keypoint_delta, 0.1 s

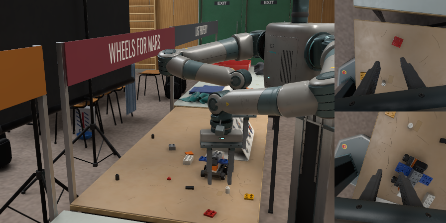R 265 495 1341, 0 100 0, -100 0 5, 42. L 164 522 1093, 0 100 0, -100 0 4, 52. Base. Camera 623, 0 26 97, 100 1 0

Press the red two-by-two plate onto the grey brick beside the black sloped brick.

R490482512510499497490499504 L493510492501500507500500495 B500500500
